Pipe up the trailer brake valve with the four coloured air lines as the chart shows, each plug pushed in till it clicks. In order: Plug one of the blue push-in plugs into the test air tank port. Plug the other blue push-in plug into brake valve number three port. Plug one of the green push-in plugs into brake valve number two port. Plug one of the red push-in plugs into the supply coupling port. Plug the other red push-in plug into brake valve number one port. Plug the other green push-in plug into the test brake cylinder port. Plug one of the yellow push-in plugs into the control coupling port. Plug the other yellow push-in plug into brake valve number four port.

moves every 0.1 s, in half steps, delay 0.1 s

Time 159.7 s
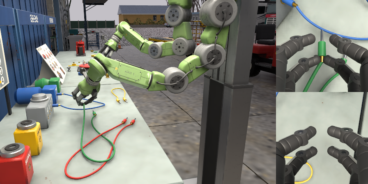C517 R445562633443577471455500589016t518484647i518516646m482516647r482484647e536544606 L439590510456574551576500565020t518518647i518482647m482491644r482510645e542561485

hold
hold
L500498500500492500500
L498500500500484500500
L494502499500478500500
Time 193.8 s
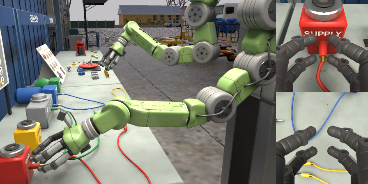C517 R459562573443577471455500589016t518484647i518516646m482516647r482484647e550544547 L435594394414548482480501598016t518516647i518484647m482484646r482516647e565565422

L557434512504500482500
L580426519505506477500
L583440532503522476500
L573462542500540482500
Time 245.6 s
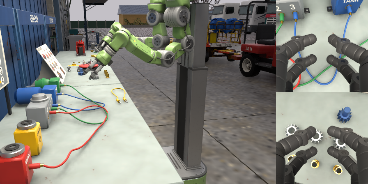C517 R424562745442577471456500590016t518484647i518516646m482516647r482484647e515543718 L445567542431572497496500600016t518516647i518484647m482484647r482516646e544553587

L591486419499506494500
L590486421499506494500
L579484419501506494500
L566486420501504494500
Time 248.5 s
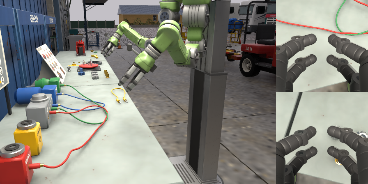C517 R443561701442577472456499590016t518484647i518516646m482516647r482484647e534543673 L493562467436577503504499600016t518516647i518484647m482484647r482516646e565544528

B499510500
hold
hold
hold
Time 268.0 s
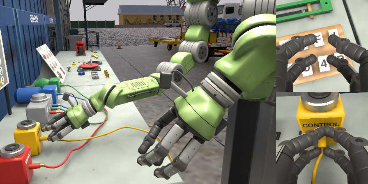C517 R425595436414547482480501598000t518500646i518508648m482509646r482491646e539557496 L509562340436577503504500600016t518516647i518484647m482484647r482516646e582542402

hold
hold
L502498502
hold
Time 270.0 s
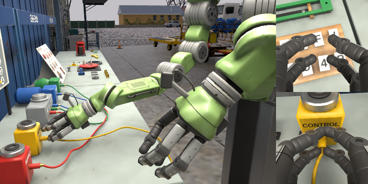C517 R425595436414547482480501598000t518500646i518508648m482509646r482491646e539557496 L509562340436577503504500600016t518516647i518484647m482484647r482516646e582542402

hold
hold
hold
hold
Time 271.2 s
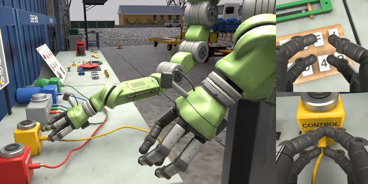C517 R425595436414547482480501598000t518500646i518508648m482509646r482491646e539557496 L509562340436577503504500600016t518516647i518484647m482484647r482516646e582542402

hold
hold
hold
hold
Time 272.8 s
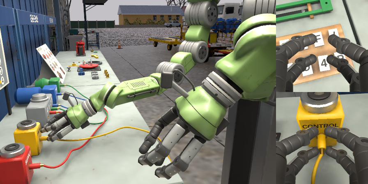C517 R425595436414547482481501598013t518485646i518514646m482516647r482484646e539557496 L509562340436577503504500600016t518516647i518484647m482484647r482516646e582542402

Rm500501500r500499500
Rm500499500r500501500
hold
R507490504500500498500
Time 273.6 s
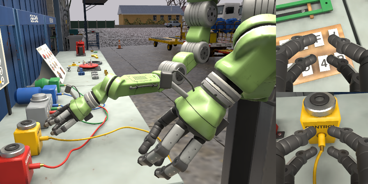C517 R432586438418555483481501598016t518484646i518516646m482516647r482484647e543555499 L509562340436577503504500600016t518516647i518484647m482484647r482516646e582542402

R564444515506498481500
R543466511505500487500
R518484504502500492500
R504496501
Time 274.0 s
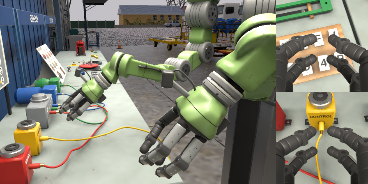C517 R442578440424563484479500598016t518484646i518516646m482516647r482484647e546553500 L510562340436577503504500600016t518516647i518484647m482484647r482516646e582542402

hold
hold
hold
hold
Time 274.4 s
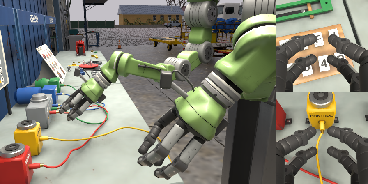C517 R442578439424563484480501598016t518484646i518516646m482516647r482484647e546553500 L509562340436577503504500600016t518516647i518484647m482484647r482516646e582542402

B498498500
B491493500
B479484500
B468475500
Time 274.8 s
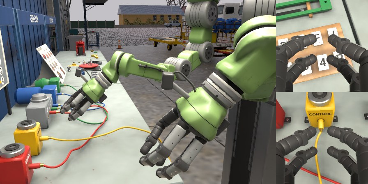C517 R444579442425564484480500598016t518484646i518516646m482516647r482484647e550553505 L512563343436577504504499600016t518516647i518484647m482484647r482516646e586542406

B460469500
B456466500
B455466500
B459469500
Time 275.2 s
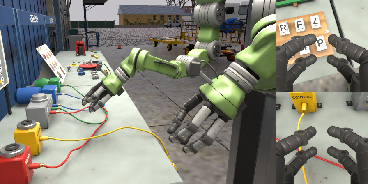C517 R462577463424563484480501598016t518484646i518516646m482516647r482484647e565553523 L529561363436576503504500600016t518516647i518484647m482484647r482516646e601542425

B467475500
B478482500
B490492500
hold
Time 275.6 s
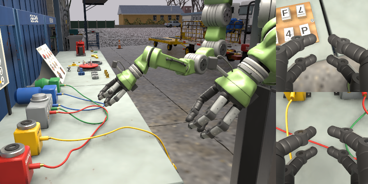C517 R471577473424563484479501598016t518484646i518516646m482516647r482484647e573553533 L538561373436576503504500600016t518516647i518484647m482484647r482516646e609542434

R495504495
hold
hold
hold
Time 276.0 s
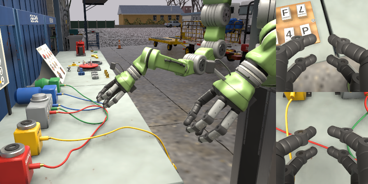C517 R469578471425564484480500598016t518484646i518516646m482516647r482484647e573553532 L536562371436577503504499600016t518516647i518484647m482484647r482516646e609542434

hold
hold
hold
hold
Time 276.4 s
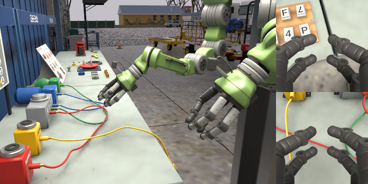C517 R470578472424563484480501598016t518484646i518516646m482516647r482484647e573553532 L537562372436577503504500600016t518516647i518484647m482484647r482516646e609542434

R520500500500496498500t500498500i500501500m500501500r500499500
R547500502501494496500t500493500i500507500m500507500r500493500
R575498503503490495500t500493500
R591498503504486493500
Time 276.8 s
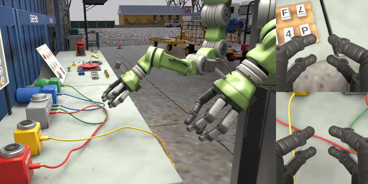C517 R479578471427566481475500597026t518479646i518521646m482521647r482479647e579554536 L537562372436577503504500600016t518516647i518484647m482484647r482516646e609542434

R598502500504486491500
R598504500504486489500
R596504500504484489500
R594502499504484489500
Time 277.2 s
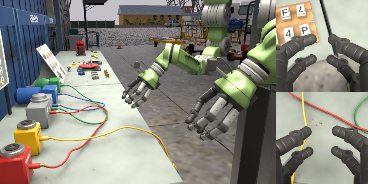C517 R500579471434571475464499593030t518477646i518523647m482523647r482477647e589556543 L537562372436577503504500600016t518516647i518484647m482484647r482516646e609542434

R596502500504486489500
R598502500504486491500
R600502498504484491500
R598502498504484489500
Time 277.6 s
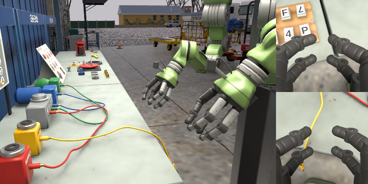C517 R522579470442576471454499589030t518477646i518523647m482523647r482477647e598556550 L537562372436577503504500600016t518516647i518484647m482484647r482516646e609542434

R592502499504486489500
R584504501504488491500
R567504500504490493500
R549500500503492495500
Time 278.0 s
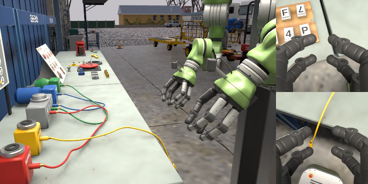C517 R539580470450580468446500584030t518477646i518523647m482523647r482477647e602554556 L537562372436577503504500600016t518516647i518484647m482484647r482516646e609542434

R526500501
R510500502
hold
hold
R489512494t500502500i500497500m500497500r500503500
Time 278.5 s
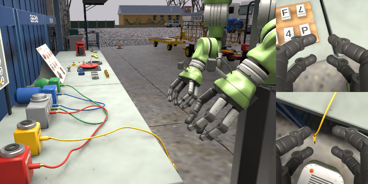C517 R543580470451581468444500583030t518477646i518523647m482523647r482477647e602554557 L537562372436577503504500600016t518516647i518484647m482484647r482516646e609542434

R477528485t500505499i500493498m500492498r500508498
R464542478t500520492i500472488m500471487r500529487
R457550473t500501500i500498500m500498500r500502500
R455554472t500513495i500482492m500482492r500518492
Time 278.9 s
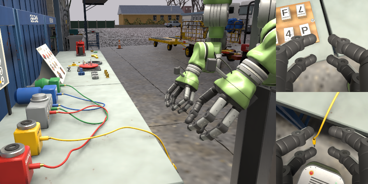C517 R537587465452581468444500583001t518490642i518507641m482506641r482493641e599556551 L537562372436577503504500600016t518516647i518484647m482484647r482516646e609542434

R455554472t500491504i500513506m500512505r500488505
R461556473t500493503
R466558477498498500500
R476550487
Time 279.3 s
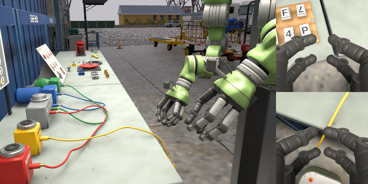C517 R527600459452582468444500583017t518483646i518516646m482516646r482484646e595559545 L537562372436577503504500600016t518516647i518484647m482484647r482516646e609542434

R489538494i500502500
R496528497
R498520500
R500512502
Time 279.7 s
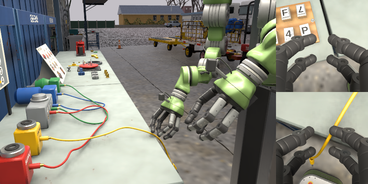C517 R524608457452582467444500583022t518481647i518519647m482519646r482481646e594561543 L537562372436577503504500600016t518516647i518484647m482484647r482516646e609542434

hold
hold
hold
hold
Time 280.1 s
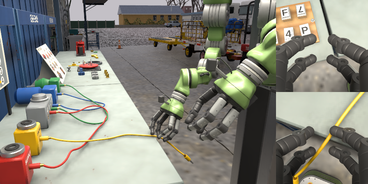C517 R524609457452581467444500583022t518481647i518519647m482519647r482481646e594561543 L537562372436577503504500600016t518516647i518484647m482484647r482516646e609542434

Ri500499500
hold
hold
hold
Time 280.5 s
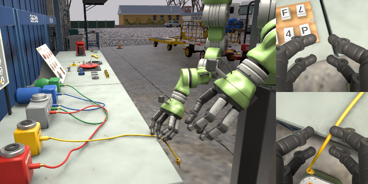C517 R524609457452581467444500583022t518481647i518519647m482519647r482481646e594561543 L537562372436577503504500600016t518516647i518484647m482484647r482516646e609542434

hold
hold
hold
hold
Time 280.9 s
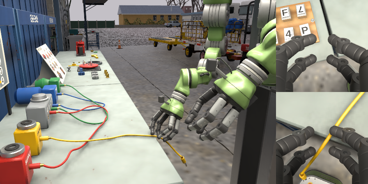C517 R524609457452581467444500583022t518481647i518519647m482519647r482481646e594561543 L537562372436577503504500600016t518516647i518484647m482484647r482516646e609542434

hold
Rt500505500i500495500m500495500r500505500
hold
Rt500505500i500495500m500495500r500505500
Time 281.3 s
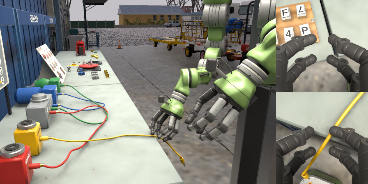C517 R524609457452581467444500583018t518484647i518518647m482516647r482483647e594561543 L537562372436577503504500600016t518516647i518484647m482484647r482516646e609542434

Rt500505500i500494500m500495500r500505500
Rt500505500i500494500m500495500r500505500
Rt500505500i500494500m500495500r500505500
Rt500505500i500494500m500495500r500505500
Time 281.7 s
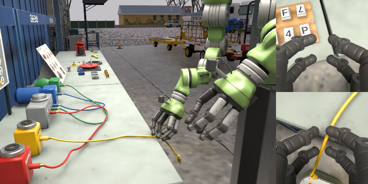C517 R524609457452581467444500583006t518490647i518512647m482511647r482489647e594561543 L537562372436577503504500600016t518516647i518484647m482484647r482516646e609542434

Rt500505500i500493499m500494500r500506500
Rt500505500i500493499m500494499r500507499
Rt500505500i500492499m500493499r500508499
Rt500505500i500492499m500492499r500504499
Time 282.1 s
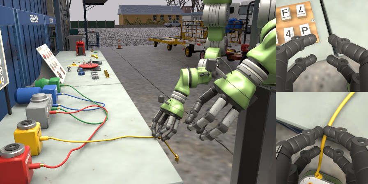C517 R524609457452581467444500583000t518496647i518509648m482509648r482490648e594561543 L537562372436577503504500600016t518516647i518484647m482484647r482516646e609542434

Rt500504498i500491496m500491496r500510496
Rt500520488i500470482m500470482r500532482
Rt500534475i500452460m500452460r500551460
Rt500543461i500443437m500443437r500559436
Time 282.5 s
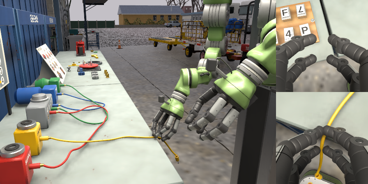C517 R524609457452581467444500583000t518498647i518508648m482508648r482490649e594561543 L537562372436577503504500600016t518516647i518484647m482484647r482516646e609542434

Ri500443437m500443437r500558436
Rr500558436
Rt500539464
hold
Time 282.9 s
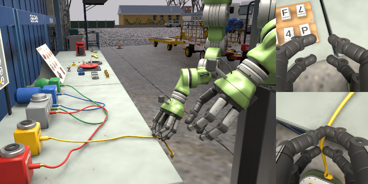C517 R524609457452581467444500583000t518501645i518508648m482507648r482491648e594561543 L537562372436577503504500600016t518516647i518484647m482484647r482516646e609542434

hold
R500494502
R496484501
R490466500
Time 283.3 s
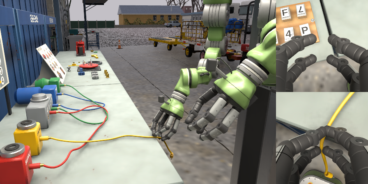C517 R524608457452582467444500583000t518501644i518509648m482507648r482491648e594560543 L537562372436577503504500600016t518516647i518484647m482484647r482516646e609542434

R484442499
R480428498
R478424497
R478424497
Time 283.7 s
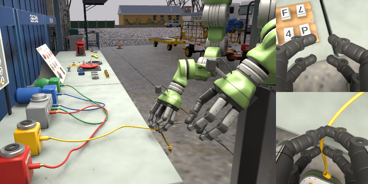C517 R520596456452581467444500583000t518501644i518509648m482507648r482491648e591556540 L537562372436577503504500600016t518516647i518484647m482484647r482516646e609542434

R478424497
R476426497
R476424497
R480428498
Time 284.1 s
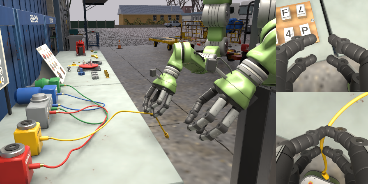C517 R514580455452581467444500583000t518501644i518509648m482507648r482491648e586550535 L537562372436577503504500600016t518516647i518484647m482484647r482516646e609542434

R482432498
R486450499
R494474501
hold
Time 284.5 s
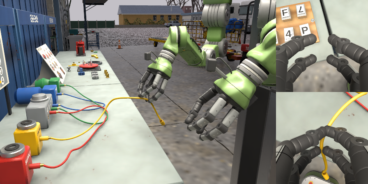C517 R510567454452582467444500583000t518501644i518509648m482507648r482491648e583545532 L537562372436577503504500600016t518516647i518484647m482484647r482516646e609542434

hold
hold
hold
hold
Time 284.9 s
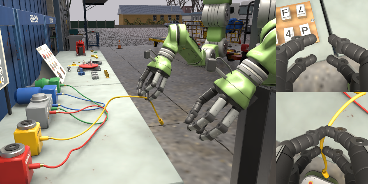C517 R510567454452582467444500583000t518501644i518509648m482507648r482491648e583545532 L537562372436577503504500600016t518516647i518484647m482484647r482516646e609542434

hold
hold
R493498505500494500500
R484496509498486502500
